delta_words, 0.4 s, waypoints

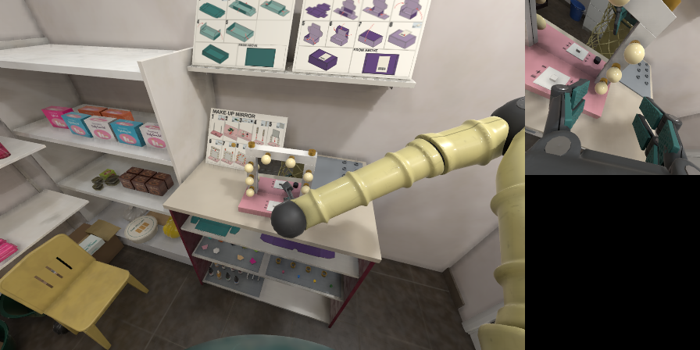R 143 515 487, 35 55 76, 93 -32 -20, 80. Base. Camera 676, 0 63 78, 100 0 0

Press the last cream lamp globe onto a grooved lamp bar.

done
